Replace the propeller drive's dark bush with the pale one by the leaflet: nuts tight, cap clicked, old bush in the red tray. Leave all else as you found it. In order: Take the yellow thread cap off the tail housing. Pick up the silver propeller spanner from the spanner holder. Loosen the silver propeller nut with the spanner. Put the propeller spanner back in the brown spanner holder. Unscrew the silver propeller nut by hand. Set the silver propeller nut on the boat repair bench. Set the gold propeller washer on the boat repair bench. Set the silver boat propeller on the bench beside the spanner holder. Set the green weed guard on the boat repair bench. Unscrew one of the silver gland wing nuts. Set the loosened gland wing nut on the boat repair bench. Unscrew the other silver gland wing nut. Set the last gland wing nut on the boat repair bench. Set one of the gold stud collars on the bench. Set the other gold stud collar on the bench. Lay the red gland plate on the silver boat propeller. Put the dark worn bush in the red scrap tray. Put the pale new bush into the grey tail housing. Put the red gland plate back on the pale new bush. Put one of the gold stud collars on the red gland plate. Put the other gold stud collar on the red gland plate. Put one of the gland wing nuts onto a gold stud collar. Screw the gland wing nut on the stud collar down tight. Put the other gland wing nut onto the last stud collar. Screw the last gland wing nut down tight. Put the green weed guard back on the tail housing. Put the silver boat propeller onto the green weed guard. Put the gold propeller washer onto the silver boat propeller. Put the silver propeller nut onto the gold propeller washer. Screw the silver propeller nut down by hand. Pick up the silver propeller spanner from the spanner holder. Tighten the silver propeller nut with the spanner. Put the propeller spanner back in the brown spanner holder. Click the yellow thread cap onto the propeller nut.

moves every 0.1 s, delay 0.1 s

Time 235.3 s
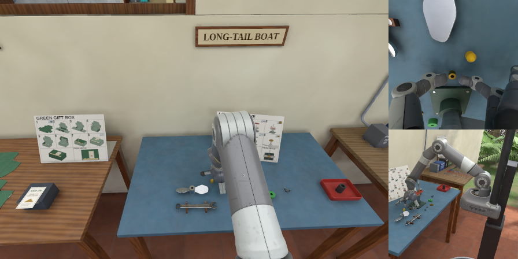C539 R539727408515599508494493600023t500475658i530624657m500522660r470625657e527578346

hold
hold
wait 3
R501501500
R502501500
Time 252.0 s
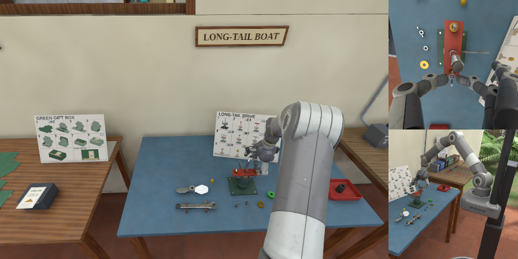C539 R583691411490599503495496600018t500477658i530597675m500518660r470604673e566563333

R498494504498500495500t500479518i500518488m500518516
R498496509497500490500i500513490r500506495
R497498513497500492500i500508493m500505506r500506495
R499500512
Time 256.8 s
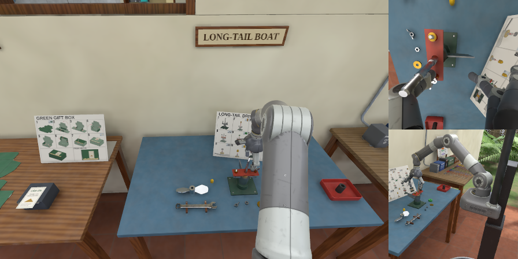C539 R576690423500600500495500600077t500446676i530624657m500546678r470623659e557570341

R517500509t500506500
R521500502t500506499
R522501495
R518500488t500503499
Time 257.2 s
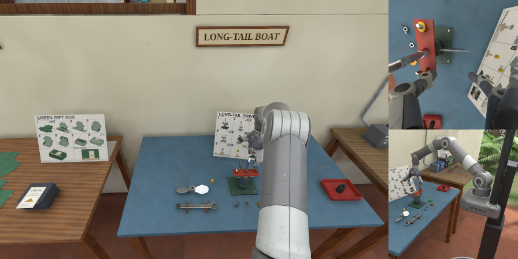C539 R582690427500600500495500600072t500451676i530624657m500546678r470623659e560575343

R511500482
R503500480t500498500
R496501480t500496501
R488501484t500495501
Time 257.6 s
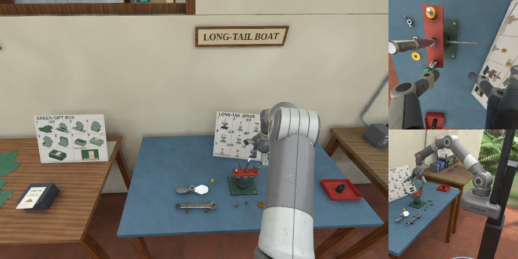C539 R587690421500600500495500600067t500456675i530624657m500546678r470623659e562571340

R483500490t500495501
R480500497t500495501
R480500504t500496500
R483501511t500497500
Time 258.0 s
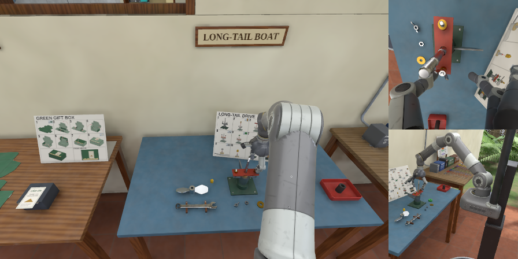C539 R582690417500600500495500600071t500452676i530624657m500546678r470623659e559566337

R489501517t500499500
R497500520t500501500
R505500518t500503500
R512500514t500504500
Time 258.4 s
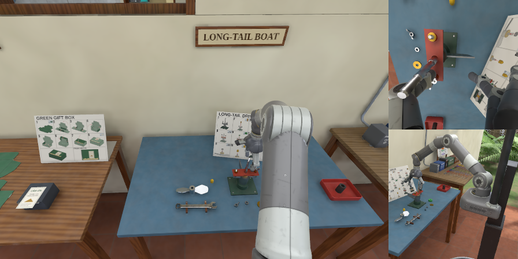C539 R576690423500600500495500600076t500447676i530624657m500546678r470623659e557570341

R517500509t500505500
R521500502t500505499
R523501495t500505499
R518500488
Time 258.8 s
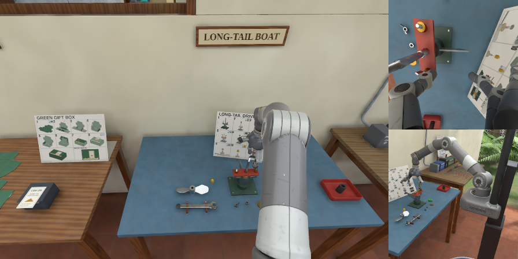C539 R581690427500600500496500600073t500450676i530624657m500546678r470623659e560575343

R511500482
R502500480t500498500
R495501480t500496501
R488501484t500495501
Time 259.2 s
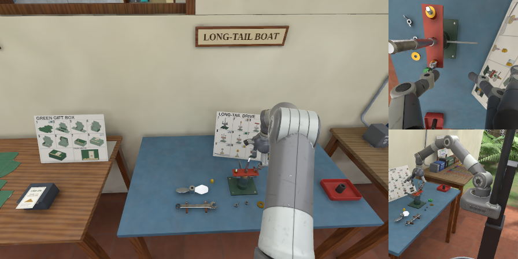C539 R587690422500600500495500600067t500456675i530624657m500546678r470623659e562571340

R483500490t500494501
R480500497
R480500504t500496500
R485500508t500498500
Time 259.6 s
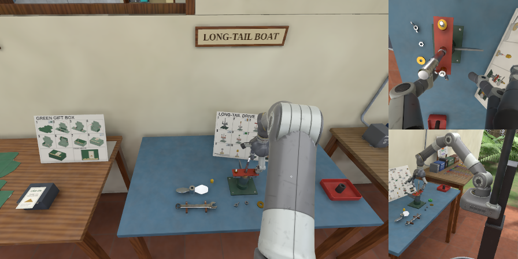C539 R581690417500600500495500600072t500451676i530624657m500546678r470623659e559566338

R491500510
R496500512
R498500512t500503500
R501500511t500504500
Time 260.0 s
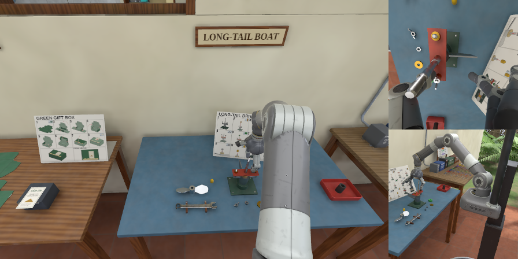C539 R577691421500600500495500600076t500447676i530624657m500546678r470623659e557569340

R504500511t500505500
R506500509t500507500
R507499508t500508500
R509499506t500510499
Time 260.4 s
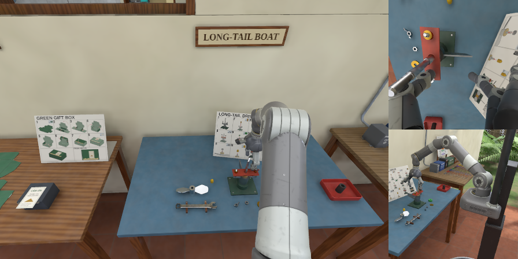C539 R577691424500600499495501600078t500445676i530624657m500546678r470623659e557572342

R511500504t500512499
R512500504t500513499
R513500505t500514499
R512500503t500513499
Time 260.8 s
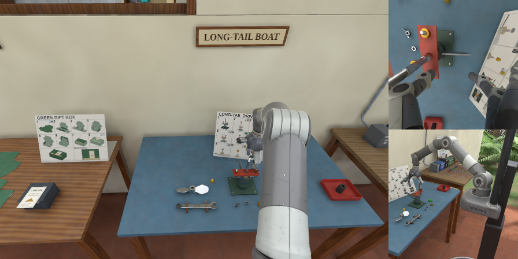C539 R579691426499600499497501600076t500447676i530624657m500546678r470623659e559573343

Rt500514499
Rt500514499
Rt500514499
Rt500514499
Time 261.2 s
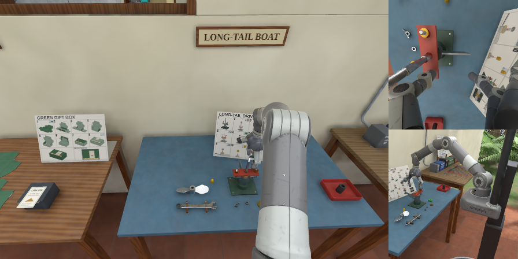C539 R579691426499600499498501600074t500449676i530624657m500546678r470623659e559574343

Rt500515499
hold
R511500504
Rt500515498
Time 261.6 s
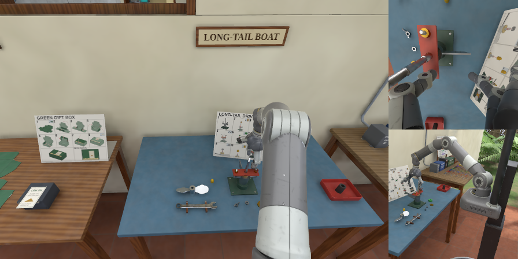C539 R579690426499600499498501600073t500450676i530624657m500546678r470623659e559574343

hold
hold
R504499501
R498499499t500515498
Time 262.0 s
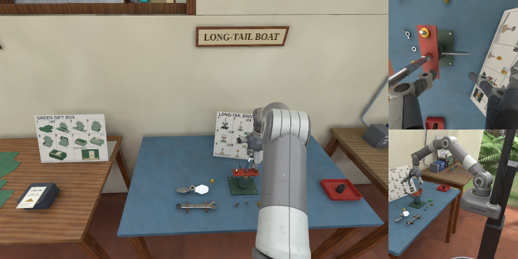C539 R579691426499600499498501600073t500450676i530624657m500546678r470623659e559574343

R494497498
R493494497
R495487497t500501500
R497483498t500491501
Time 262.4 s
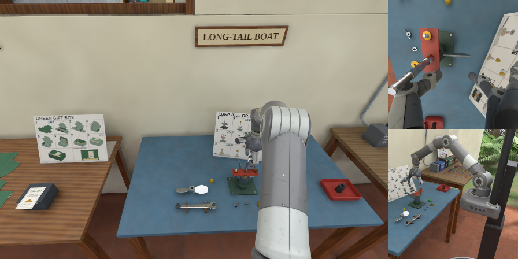C539 R576689424500600500496500600060t500463674i530624657m500546678r470623659e556571341

R499487500t500488502
Rt500489501
R501500500
hold
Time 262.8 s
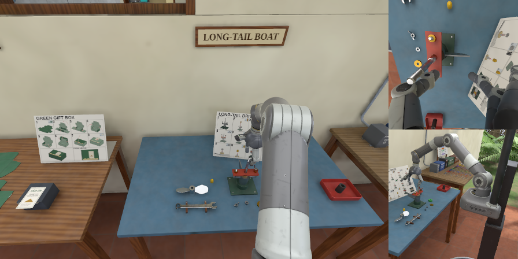C539 R575684424500600500495500600068t500455676i530624657m500546678r470623659e556568339

hold
hold
R500493500500499500500t500506491m500492487r500502498
R500483500500497500500t500511486m500488482
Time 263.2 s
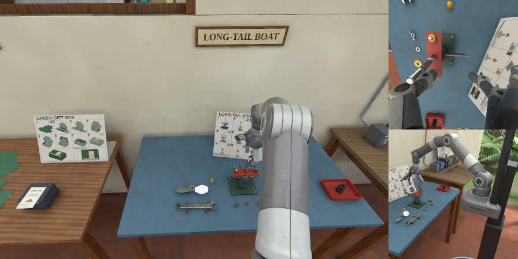C539 R575684424500600500495500600071t500452675i530624657m500546678r470623659e556568339

R500469499501494500500t500511483m500489484
R499461497501491500500t500510488m500490492
R497461492501489500500m500490498
R495467489501489501500m500489500
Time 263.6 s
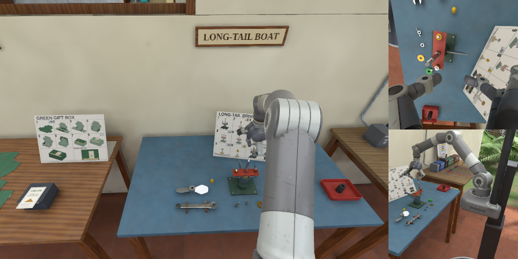C539 R575670423500600502484498599042t500465659i530624657m500531660r470622659e555562335

R493476483500490501500t500502500m500495500
R491486479500490500500t500504502m500496500
R488497474501490500500t500508502m500498500
R486506470501488500500t500506501
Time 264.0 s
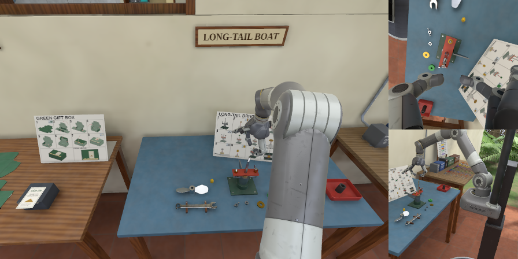C539 R572661415499600503468497595030t500470657i530624657m500523660r470622659e555552326

R485516466500486501500t500505500
R484524463500484501500t500499499m500498499r500502498
R484529463501484501500t500501499i500496503m500495498r500500499
R484532464501486501500t500499500i500501500m500499500r500502498
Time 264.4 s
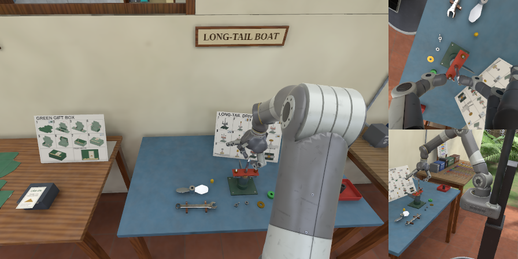C539 R565670400497600504447495585024t500474658i530624657m500521660r470622660e554545317

R485536466501488501500t500502499i500498502m500497499r500502498
R486540470501491501500t500502500i500503498m500502501r500503497
R488544474500495501500m500502501r500503497
R491546479
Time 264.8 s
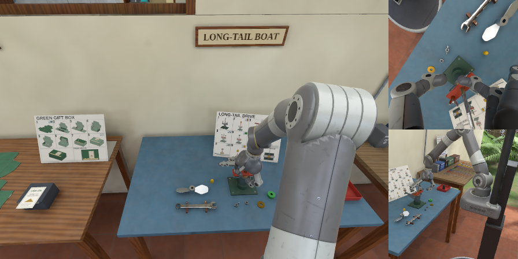C539 R559686385495600506434493575021t500475657i530624658m500519659r470619662e556544315

R493548485r500506494
R495548489
R497546493
R499540497
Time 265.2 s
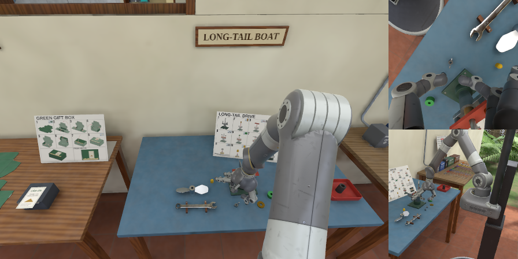C539 R556705379495600505434493575022t500476657i530625657m500521660r470619662e557552324

R500528499r500506495
R500517500
R500508500r500503497
Rr500503497
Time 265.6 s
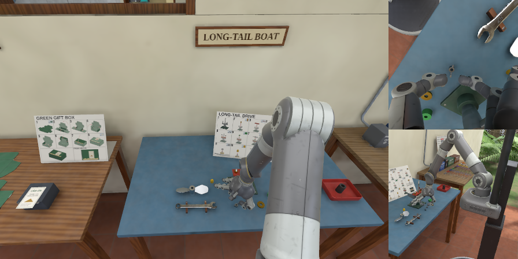C539 R556719379495600505434493575022t500476658i530625657m500521660r470623659e559560332

hold
hold
hold
R500504500500498500500
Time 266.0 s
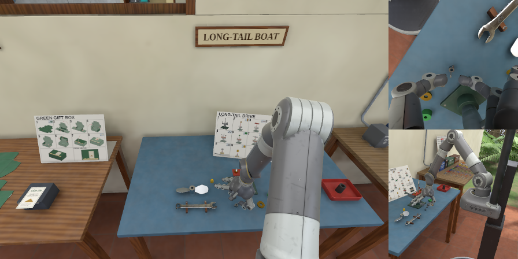C539 R556719379495600505434493575022t500476658i530625657m500521660r470625657e559561333

R500509500500496500500
R501513500500495500500
R501515501500494500500
R500515500
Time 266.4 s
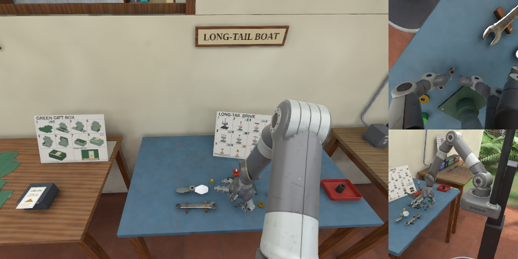C539 R556723379495600505430493571022t500476658i530625657m500521660r470625657e560563335

R499513500
R500510500
R500506500
R500503500
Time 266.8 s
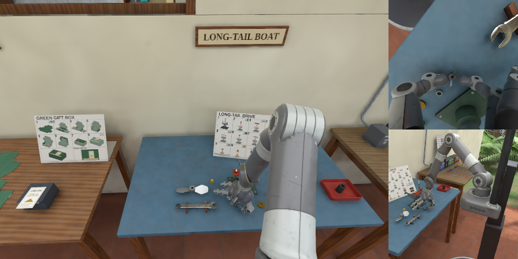C539 R556729379494600504428493569022t500476658i530625657m500521660r470625657e561568338

R500502500
hold
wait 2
Rt500505500m500495500
hold
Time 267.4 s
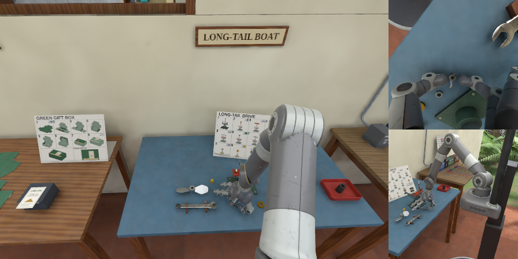C539 R556729379495600505428493569022t500476658i530625657m500521660r470625657e561569339

Rm500495500
Rt500504500m500495500
Rm500495500
Rt500503500m500495500
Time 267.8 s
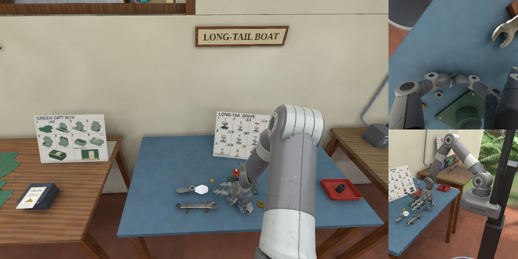C539 R556729379495600505428493569011t500481658i530625657m500515660r470625657e561569339

Rt500499500m500499500
Rt500501499i500498501m500497498r500498502
Rt500502498i500495505m500495497r500493506
Ri500493506m500496497
R500499500t500503499i500492506m500495498r500492506
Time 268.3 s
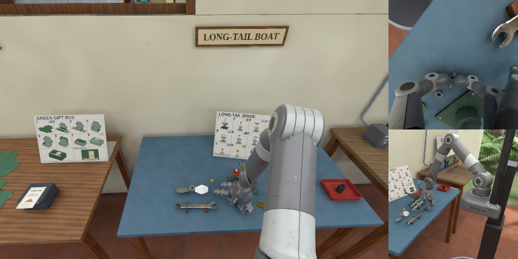C539 R556729379495600505428493569008t500481658i530622659m500513660r470623658e561569339

R500496500i500492506r500492506
R500490500i500492506r500492506
R500481500t500504498i500492505m500494498r500492505
R500470501i500492505r500492505
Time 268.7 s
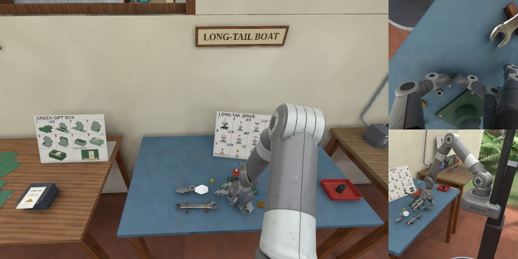C539 R556728379495600504428493569008t500482658i530614665m500513660r470615665e561567337

R500460503500499500500i500492505r500492505
R500455507500500500500i500492505r500492505
R501455511500503500500i500492505r500492505
R501460514499507500500
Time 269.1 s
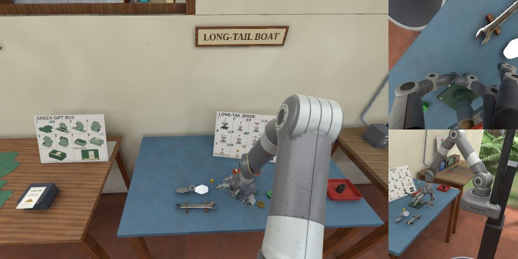C539 R556711381495600505428492569007t500482658i530604672m500512660r470604672e559556328

R500467516499512500500
R500475517499516500500
R500480518500518500500
R500483519500518500500
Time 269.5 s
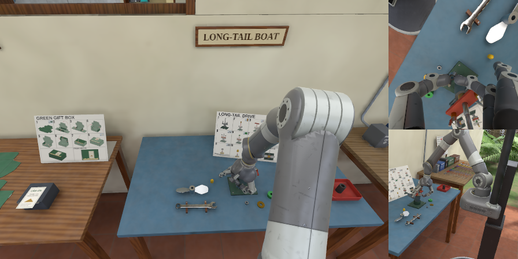C539 R556696387496600506441493580007t500482658i530598675m500512660r470598675e555549322

R500485519500517500500
R501487520500517500500
R501488521500517500500
R501489523500516500500
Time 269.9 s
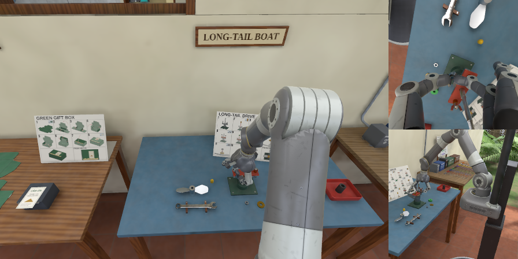C539 R556689396497600507465493593007t500482658i530598675m500512660r470598675e551549323

R500490524500516500500
R500495522500514500500
R501502519501510500500
R501508512501506500500
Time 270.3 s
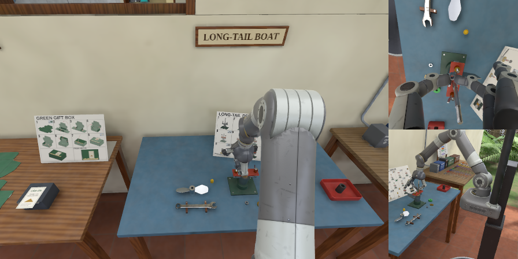C539 R556685406499600507488493599007t500482658i530598675m500512660r470598675e547552326

R500510505500503500500
R500508501500501500500
R500504500
R500501500501500500500
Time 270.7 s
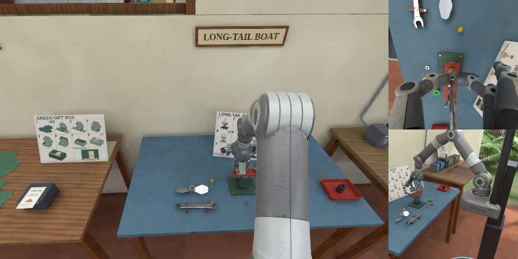C539 R557689409499600507495493600007t500482658i530598675m500512660r470598675e547555330

hold
hold
hold
R500500500499500501500
R500501500498500501500
